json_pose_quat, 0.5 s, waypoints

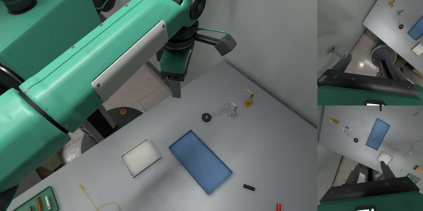R 516 7 362, 0 0 -100, 18 -98 0, 62. L 403 377 402, 0 0 -100, 0 -100 0, 110. Camera 651 -267 744, -34 42 -84, 88 46 -12
{"right": {"position": [0.516, 0.007, 0.362], "rotation": [0.001, 0.996, 0.091, -0.002], "gripper": 0.062}, "left": {"position": [0.403, 0.377, 0.402], "rotation": [0.001, 1.000, 0.000, -0.001], "gripper": 0.110}}

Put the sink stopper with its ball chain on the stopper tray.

{"right": {"position": [0.554, 0.082, 0.186], "rotation": [0.004, 0.952, 0.306, 0.001]}, "left": {"position": [0.402, 0.377, 0.402], "rotation": [0.001, 1.000, 0.000, 0.000]}}
